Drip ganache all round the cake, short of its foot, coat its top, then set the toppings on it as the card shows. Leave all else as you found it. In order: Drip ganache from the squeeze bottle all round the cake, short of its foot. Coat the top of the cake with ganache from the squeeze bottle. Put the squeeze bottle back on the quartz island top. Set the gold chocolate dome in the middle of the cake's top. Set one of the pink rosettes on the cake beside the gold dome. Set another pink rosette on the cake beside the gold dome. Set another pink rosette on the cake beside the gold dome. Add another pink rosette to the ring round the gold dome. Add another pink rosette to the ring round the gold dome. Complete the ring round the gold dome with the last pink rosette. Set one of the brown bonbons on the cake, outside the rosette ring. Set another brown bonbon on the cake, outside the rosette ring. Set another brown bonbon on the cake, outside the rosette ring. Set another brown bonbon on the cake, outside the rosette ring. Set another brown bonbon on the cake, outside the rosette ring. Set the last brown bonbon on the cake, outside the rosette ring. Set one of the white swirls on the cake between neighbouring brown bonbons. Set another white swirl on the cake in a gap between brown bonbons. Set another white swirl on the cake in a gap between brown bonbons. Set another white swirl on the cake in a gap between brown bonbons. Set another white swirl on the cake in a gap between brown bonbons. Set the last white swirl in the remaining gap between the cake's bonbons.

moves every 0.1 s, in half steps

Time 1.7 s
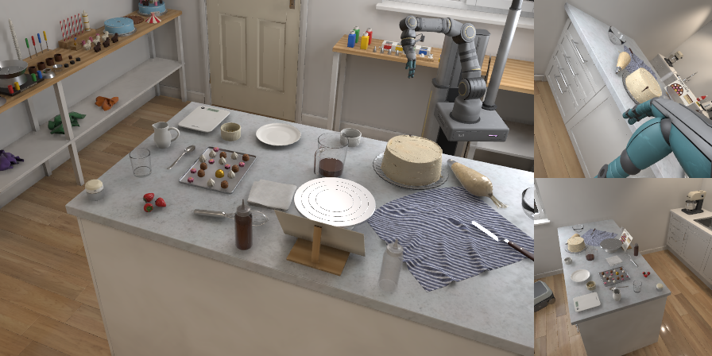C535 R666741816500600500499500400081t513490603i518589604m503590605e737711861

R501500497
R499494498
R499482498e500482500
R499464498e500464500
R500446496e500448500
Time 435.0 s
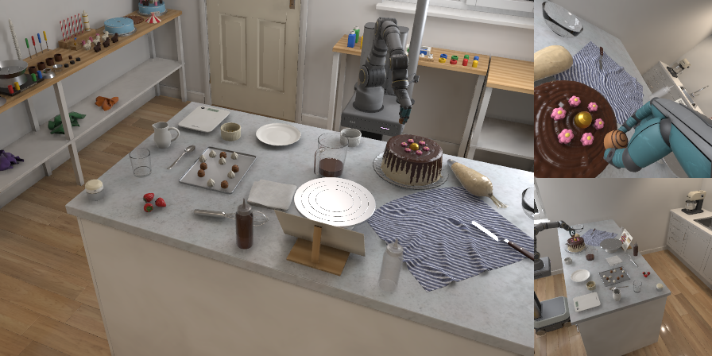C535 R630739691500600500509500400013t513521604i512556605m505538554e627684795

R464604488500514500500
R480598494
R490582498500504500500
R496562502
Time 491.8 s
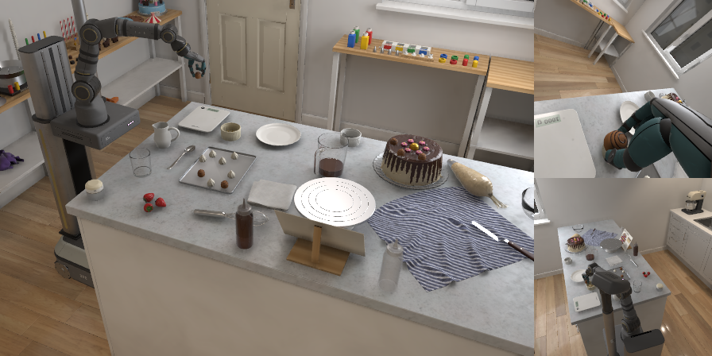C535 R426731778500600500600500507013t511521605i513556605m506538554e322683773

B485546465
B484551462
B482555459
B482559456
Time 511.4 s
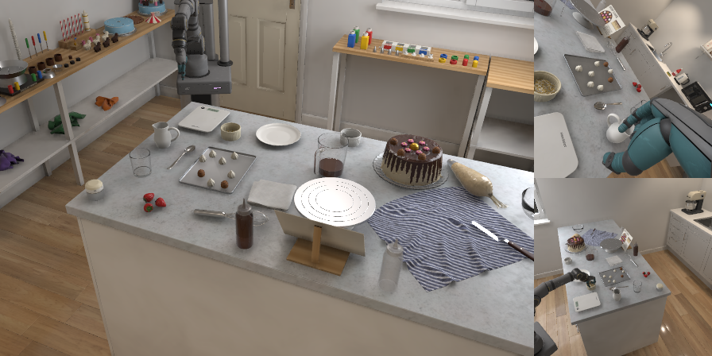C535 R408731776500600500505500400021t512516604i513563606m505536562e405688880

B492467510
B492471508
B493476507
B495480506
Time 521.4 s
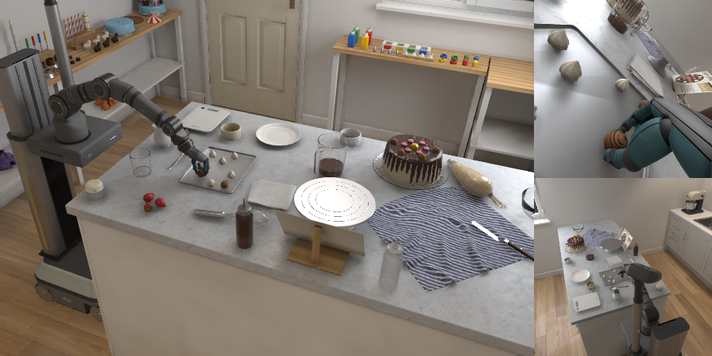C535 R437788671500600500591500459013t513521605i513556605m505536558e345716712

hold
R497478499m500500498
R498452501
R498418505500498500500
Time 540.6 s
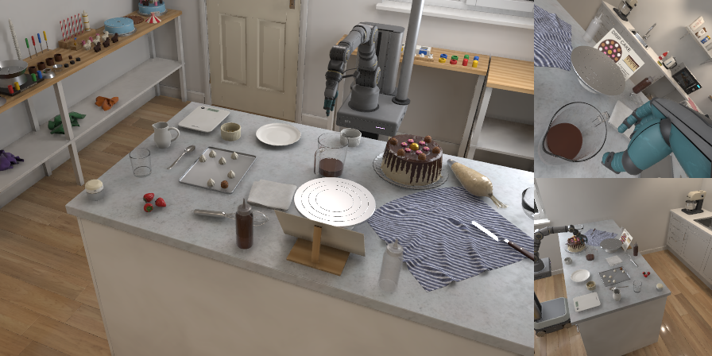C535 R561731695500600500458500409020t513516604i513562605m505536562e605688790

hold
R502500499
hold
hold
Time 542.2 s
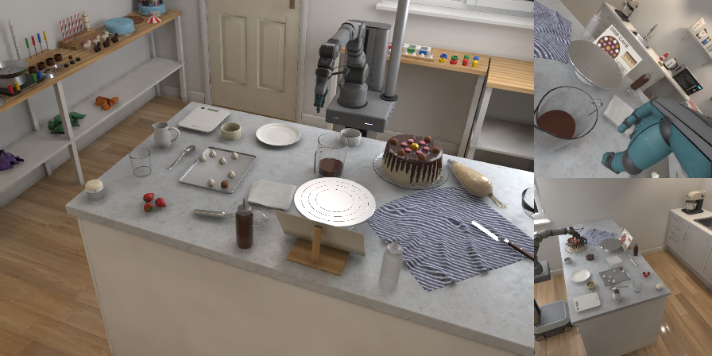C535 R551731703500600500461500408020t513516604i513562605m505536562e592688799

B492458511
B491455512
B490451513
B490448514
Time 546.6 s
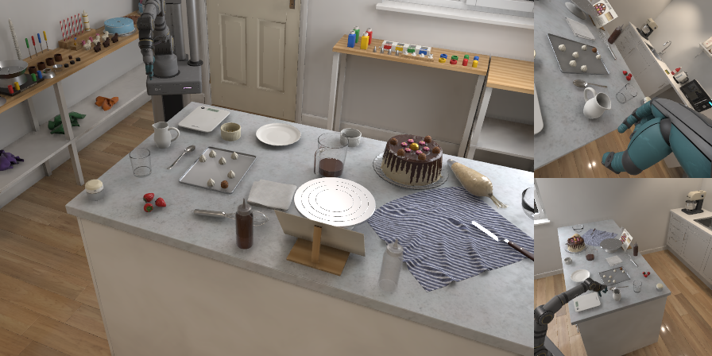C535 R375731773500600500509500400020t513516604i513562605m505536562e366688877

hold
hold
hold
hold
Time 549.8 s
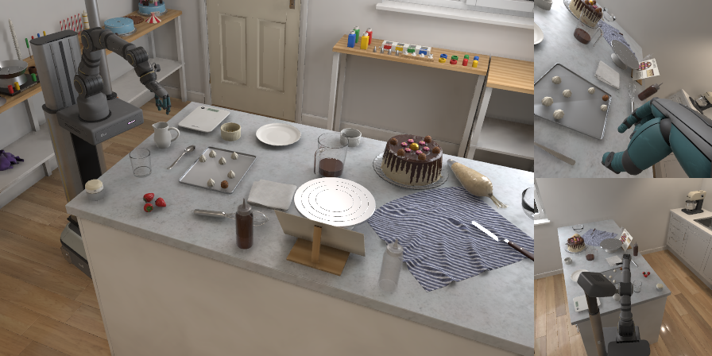C535 R403731692500600500575500434020t513516604i513562605m505536562e325688760

B537446546
B536448545
B534451543
B531454540
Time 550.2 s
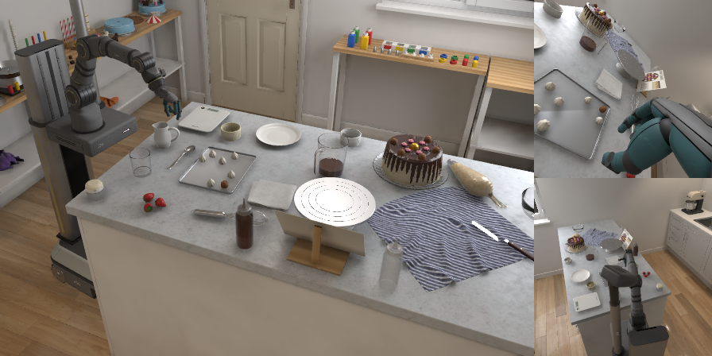C535 R414731681500600500583500445020t513516604i513562605m505536562e327688738

B528458536
B526461533
B524465530
B521468527
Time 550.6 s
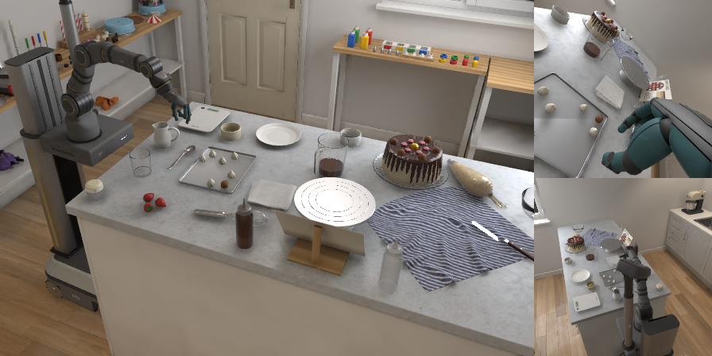C535 R423731673500600500589500454020t513516604i513562605m505536562e331688722

B518473523
B515477519
B512482516
B509486512
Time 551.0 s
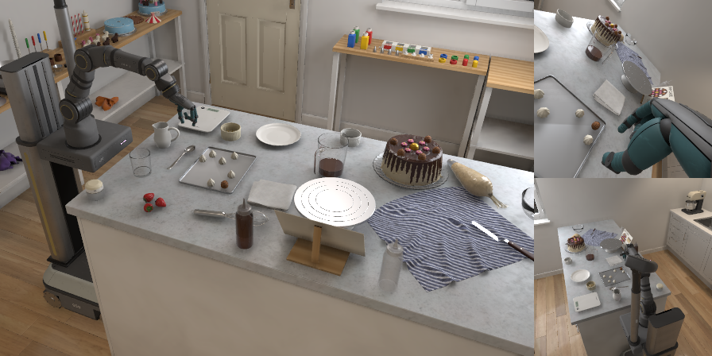C535 R429731670500600501591500459020t513516604i513562605m505536562e334688712

B506491508
B503495504
hold
hold
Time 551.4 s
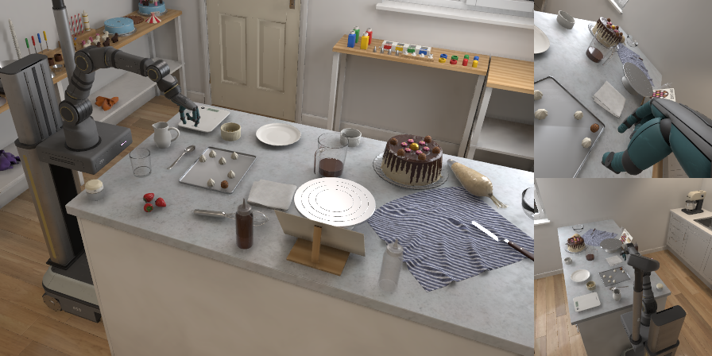C535 R431731669500600500592500460020t513516604i513562605m505536562e335688710

hold
hold
R517510488t500499500i500502500
R536522477499502498500
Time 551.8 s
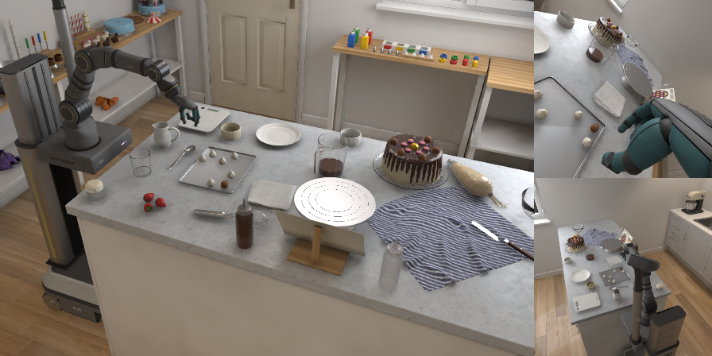C535 R431731669500600500592500460020t513516604i513562605m505536562e335688710

R561540464499506498500
R576556455498508496500i499500500
R585570451498512495500
R587582450498512495500
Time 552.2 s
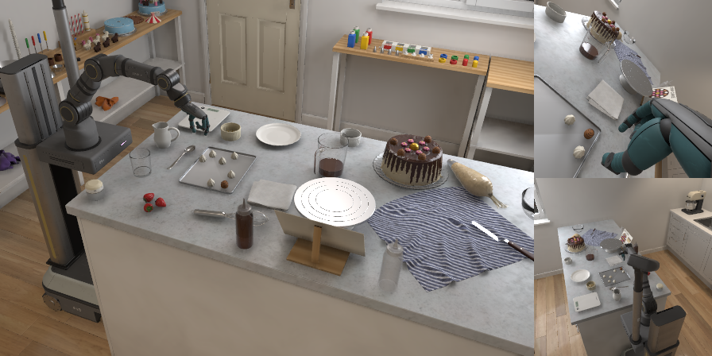C535 R441739663501600500590499457022t513515604i513563605m505536562e345696705

R584592452497514493500
R576602455495514494500
R566610462495516494500
R558616468495514494500
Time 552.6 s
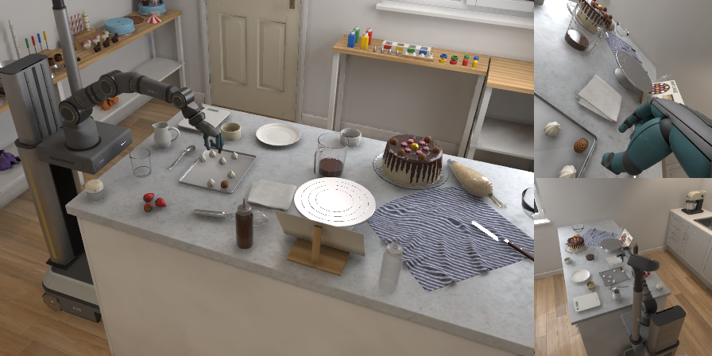C535 R454754656504600498587496450022t513515604i512563605m505536562e357710701

R543620474497512493500
R533618481498510495500
R520602487498508495500
R510580493497506497500
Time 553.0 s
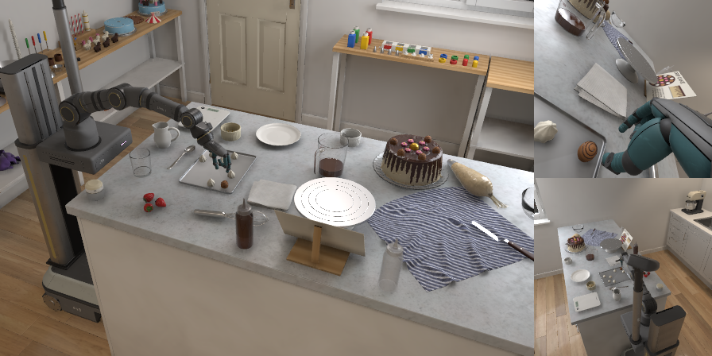C535 R460772652506600496583493445022t513515604i512563605m505536562e363722699

R504552498
hold
R499510498
hold
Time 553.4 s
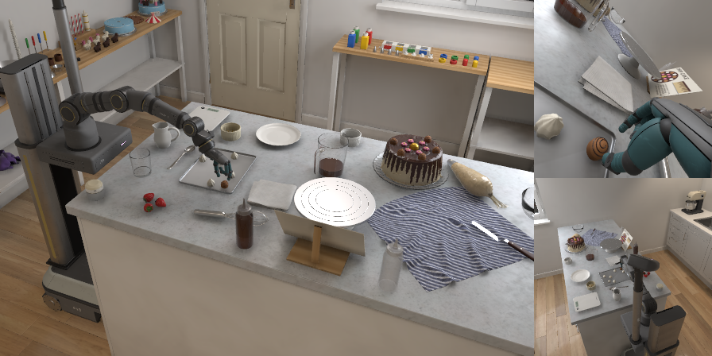C535 R461779652507600495582491444022t513515604i512563605m505536562e364724700

hold
hold
hold
R501524502
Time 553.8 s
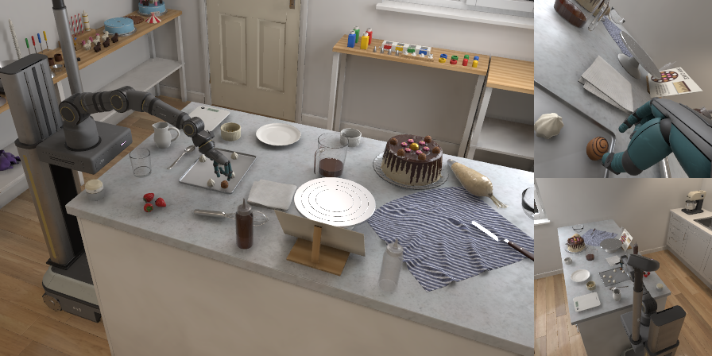C535 R461779652507600495582491444022t513515604i512563605m505536562e364724700

R502546505
R502556505
R502546504
R501528502
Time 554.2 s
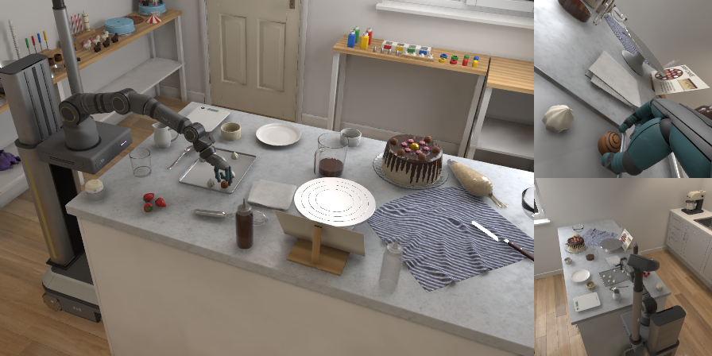C535 R461786652507600495582491444022t513515604i512563605m505536562e365726700

hold
hold
R498502501
hold
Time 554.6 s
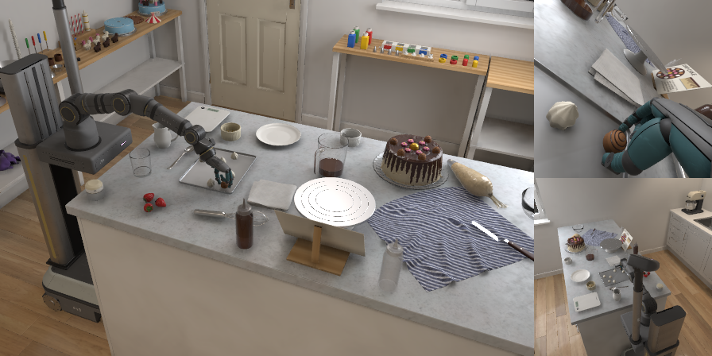C535 R461788653507600495582491444022t513515604i512563605m505536562e365727700

hold
hold
Rt500503500i500497500
Rt500505500i500494500
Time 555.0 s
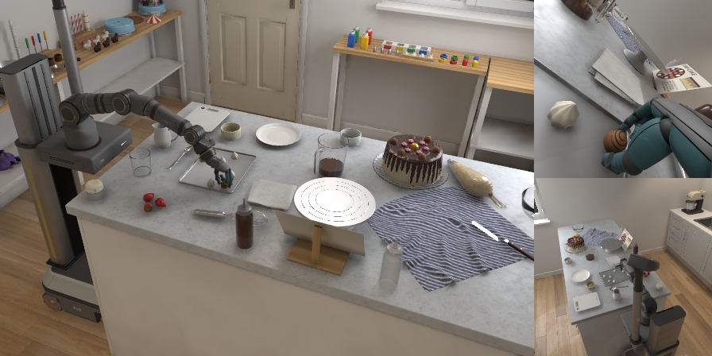C535 R461788653507600495582491444021t513516604i512563605m505536562e365727700

hold
Rt500504500i500494500
Rt500504500i500494500
Rt500502499i501496499
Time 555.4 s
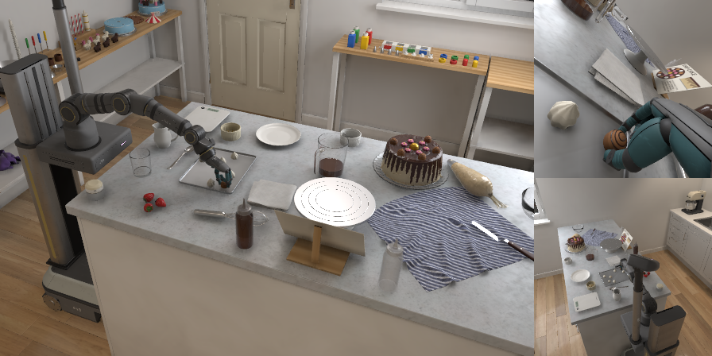C535 R461788653507600495582491444015t513520605i512558606m505536562e365727700

Rt500506499i501493498m500500498
Rm500500497
Rt501508499i501493499
Rm500500497
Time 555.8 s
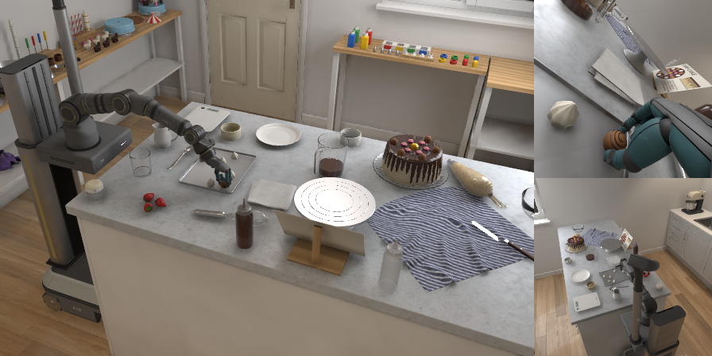C535 R461788653507600495582491444014t513520604i513556605m505537560e365727700

Rm500500497
hold
hold
R499478498m500500497
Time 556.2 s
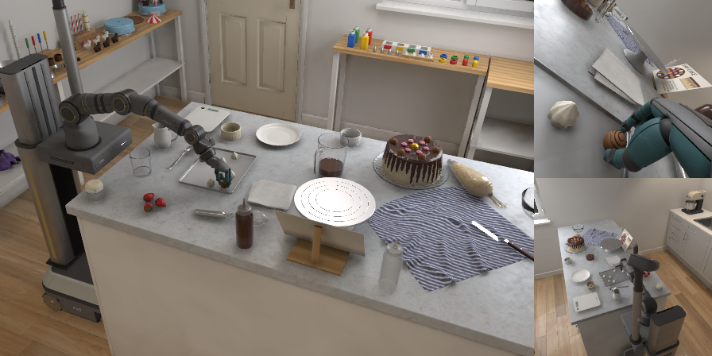C535 R461788653507600495582491444013t513521605i513556606m505537557e365727700

R500454500
R498420505
R494394516502498499500
R487384534503492501500
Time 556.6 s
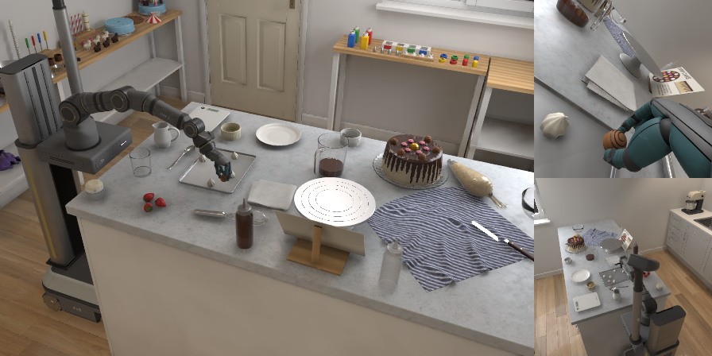C535 R461778653507600495582491444013t513521605i513556606m505537555e364723701

R479382555501486502500
R470392575501478502500
R464402591501474502500
R460412601502472504500
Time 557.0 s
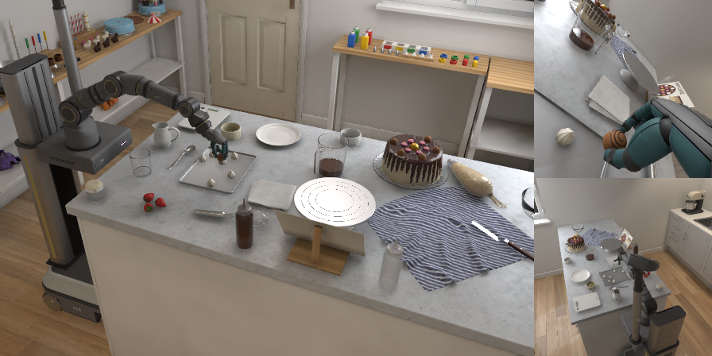C535 R457761663507600496587492452013t513521605i513556606m505537554e358708705

R458422608502470504500
R456430614502466505500
R455436616502464505500
R453442620502464505500
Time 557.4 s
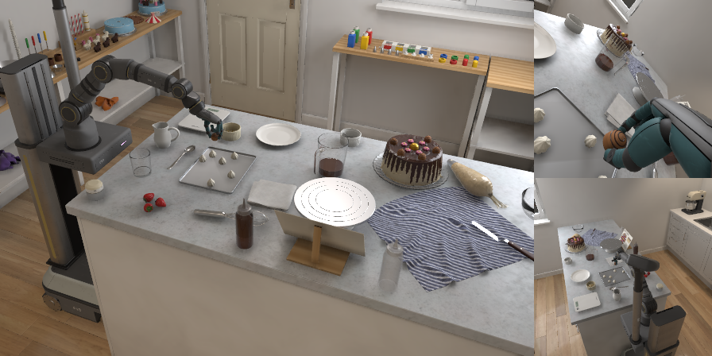C535 R451750681506600498594494468013t513521605i513556606m505537554e348696711

R453446621502464505500
R452452622502462504500
R453454621502462504500
R452458624502464504500
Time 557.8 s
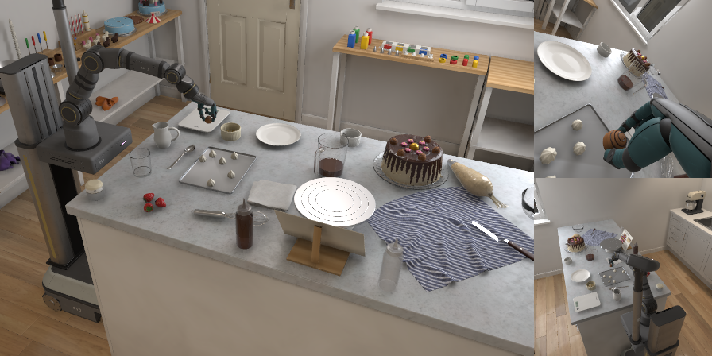C535 R443742700504600499599496487013t513521605i513556606m505537554e338689715

R453460626501466506500
R453462626500468504500
R452466624500468504500
R452468622502472504500
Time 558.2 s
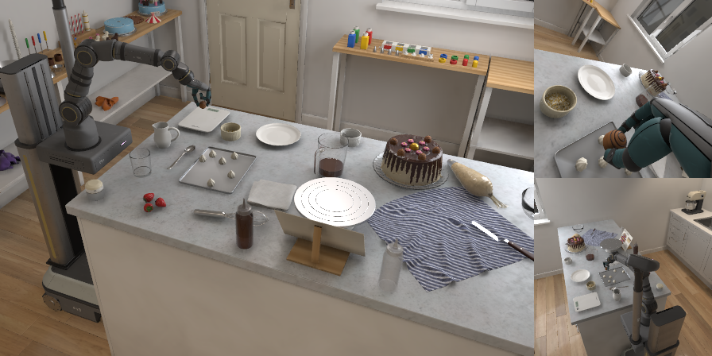C535 R436736720502600500600498505013t513521605i513556606m505537554e331685719

R454472617502476504500
R461476600502482504500
R470484579501486502500
R481488550
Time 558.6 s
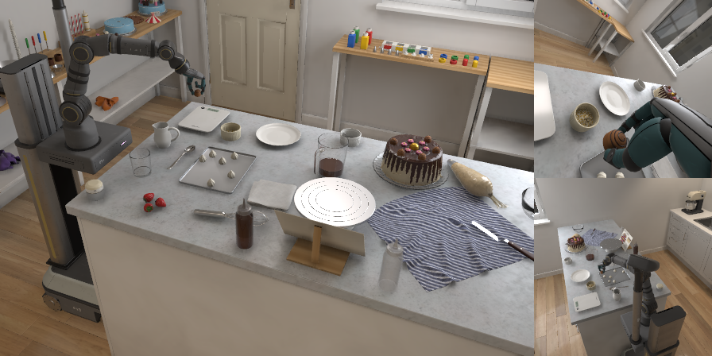C535 R429732737500600500599500517013t513521605i513556606m505537554e326683722

hold
hold
hold
hold
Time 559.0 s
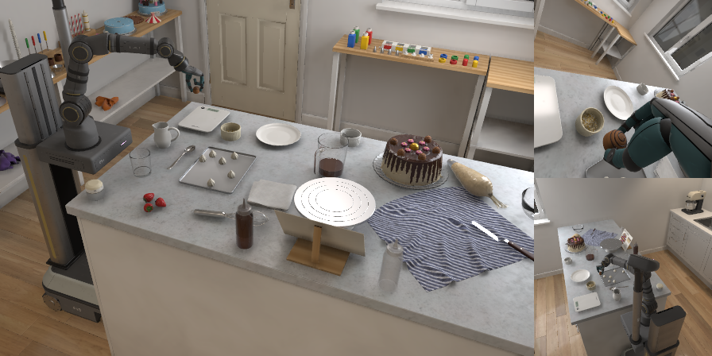C535 R428731740500600500598500518013t513521605i513556606m505537554e325683723

hold
B499502498
B496506495
B493511491
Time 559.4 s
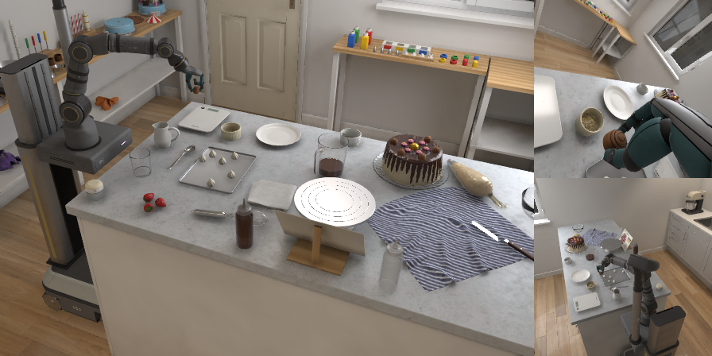C535 R428731740500600500598500518013t513521605i513556606m505537554e325683724

B490516487
B488521482
R500500500 B485525479
B483529475
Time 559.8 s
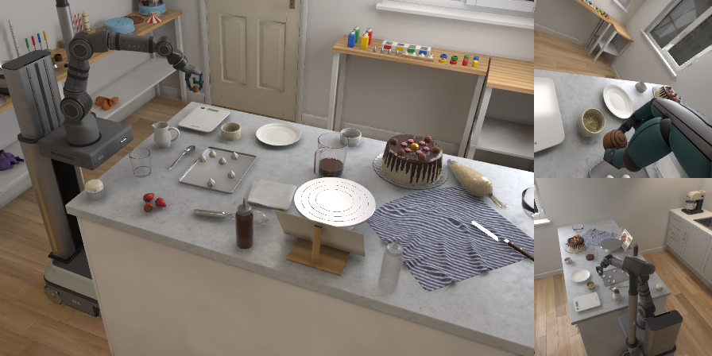C535 R427731743500600500599500513013t513521605i513556606m505537554e323683732

B480533472
Rt502507498i500494498m500501500 B478537469
B476541465
B474545462
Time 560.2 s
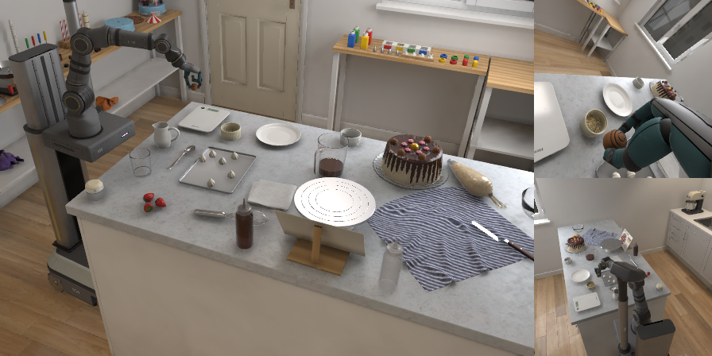C535 R425731749500600500600500504013t514521604i513556605m505537554e320683747

B472548459
B470552457
B469555454
B467557452
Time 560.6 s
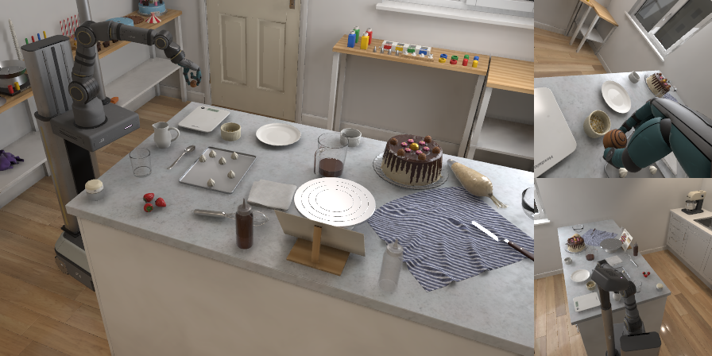C535 R423731757500600500600500491013t514521604i512556605m505537554e319683768

B466559451
Rt499506499 B465561449
B465563447
B464565446
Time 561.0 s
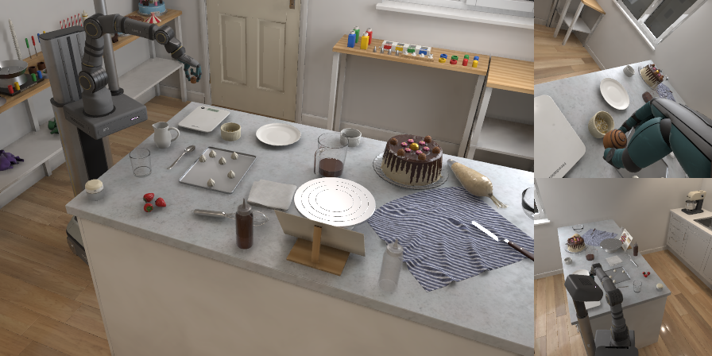C535 R422731766500600500597500476013t514521604i512556605m505537554e321683793

B463566445
B463566445
B463566444
B463566444
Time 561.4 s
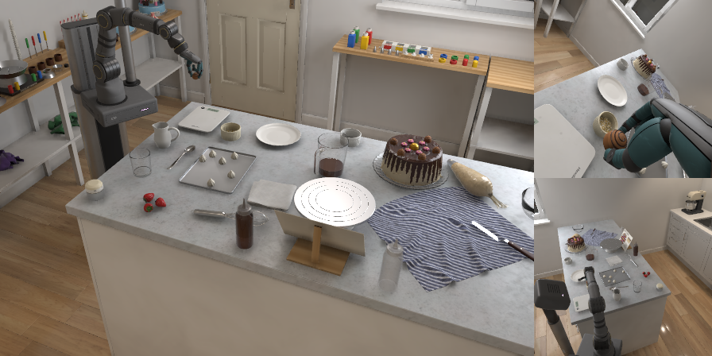C535 R423731777500600500592500461013t513521604i512556605m505537554e328683819

B463566445
B463566446
B463565446
B464563447
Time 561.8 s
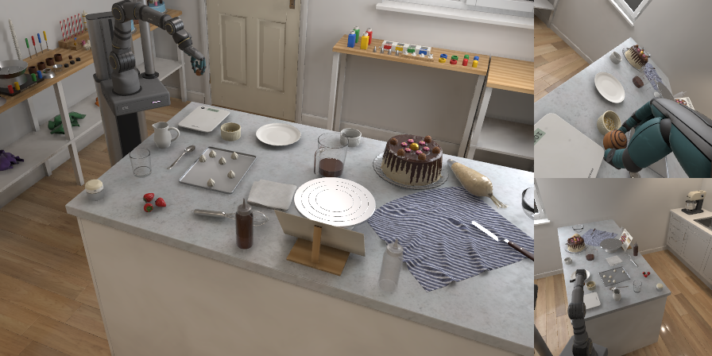C535 R426731787500600500584500446013t513521604i512556605m505537554e339683844

B466561449
B467559451
B468557452
B469554454
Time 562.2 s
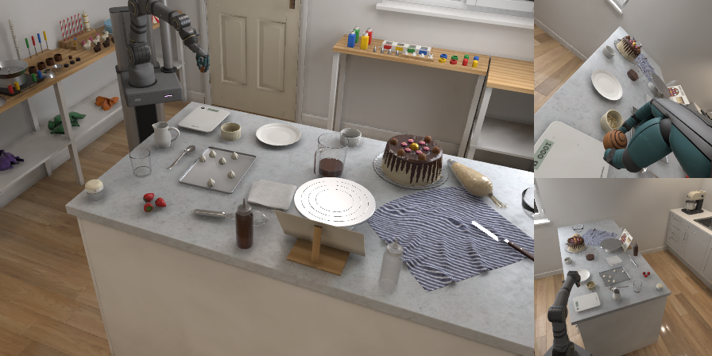C535 R430731795500600500575500434013t513521604i512556605m505537554e352683865

B470551457
B472547460
B474544463
B477541466
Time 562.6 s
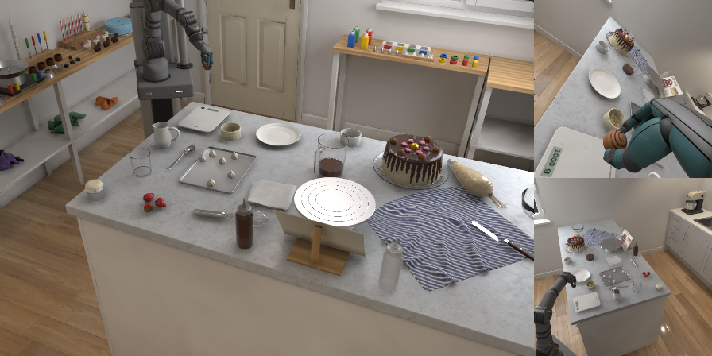C535 R434731802500600500567500426013t513521604i512556605m505537554e365683880

B479537469
B481533472
B483528476
B485524480
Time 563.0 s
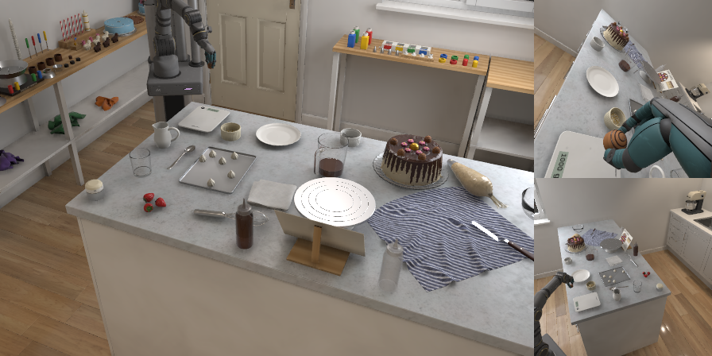C535 R437731806500600500560500420013t513521604i512556605m505537554e375683890

B488519483
B491515487
B494511491
B496506495
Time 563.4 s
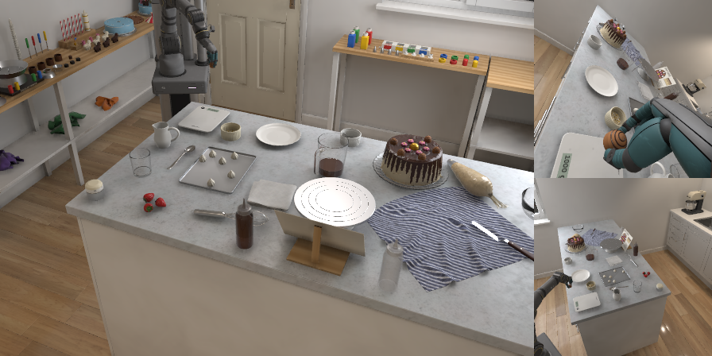C535 R439731808500600500557500418013t513521604i512556605m505537554e380683894

hold
hold
hold
hold
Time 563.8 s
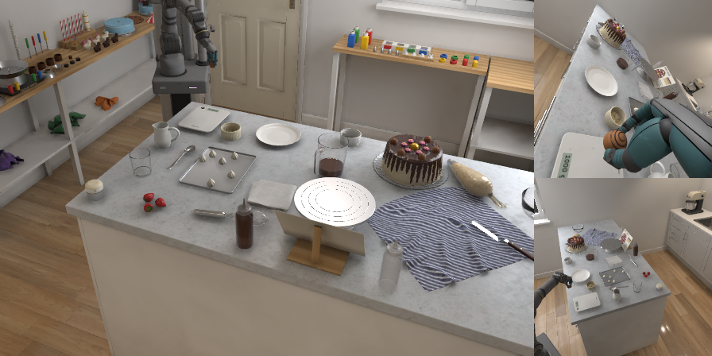C535 R439731808500600500557500418013t513521604i512556605m505537554e381683895

hold
hold
hold
B500502500
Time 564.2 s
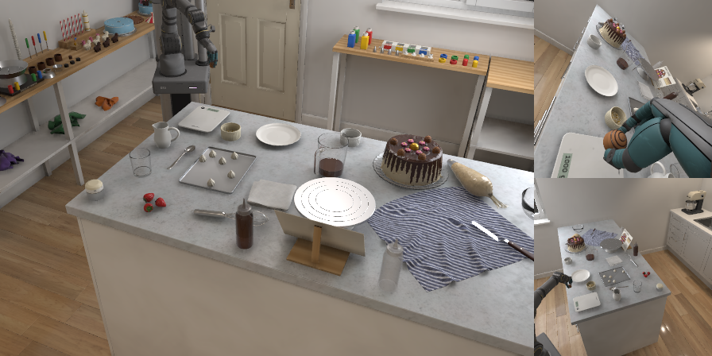C535 R439731808500600500557500418013t513521604i512556605m505537554e381683895

B501506499
B502510497
B503514496
B504519496
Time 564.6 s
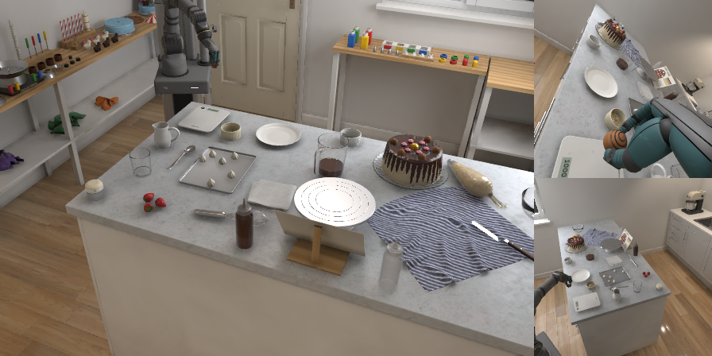C535 R441731807500600500556500417013t513521604i512556605m505537554e384683894

B504524495
B505528494
B506532492
B507535491
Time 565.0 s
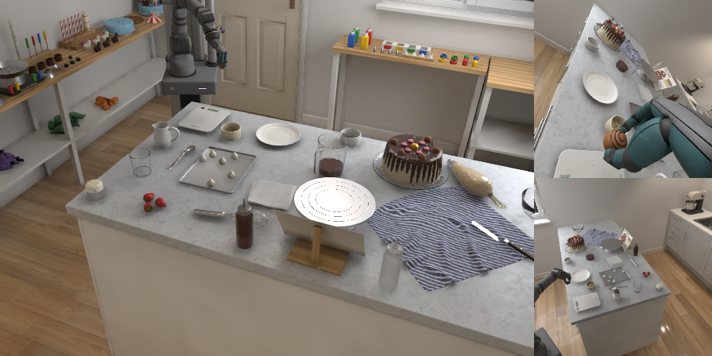C535 R451731804500600500555500416013t513521604i512556605m505537554e395683892

B507539491
B508543490
B509547489
B510551488
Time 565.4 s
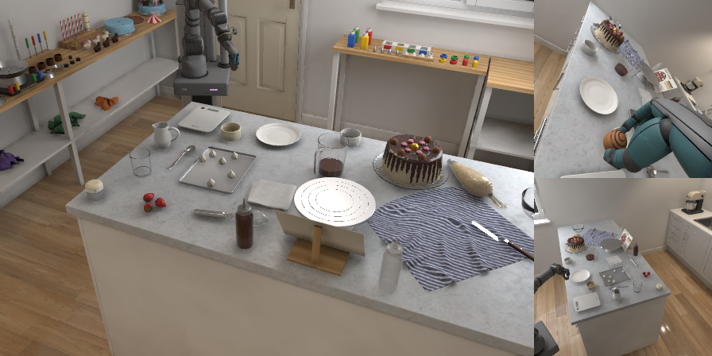C535 R465731799500600500552500415013t513521604i512556605m505537554e412683889

B511554488
Rt499507499 B511557487
B511559486
B512562485
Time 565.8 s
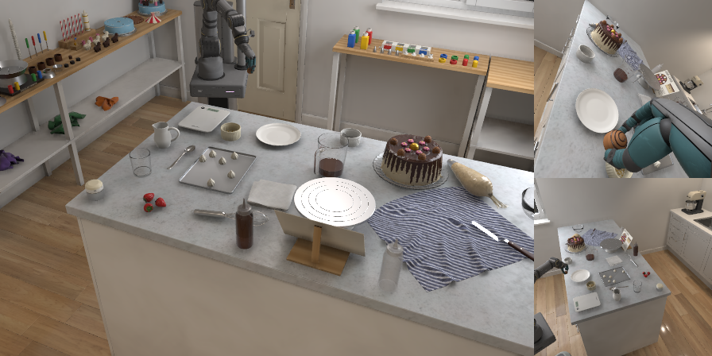C535 R485731792500600500549500413013t512521604i512556605m505537554e435683884

B513564485
B513567485
B514569484
B514571483
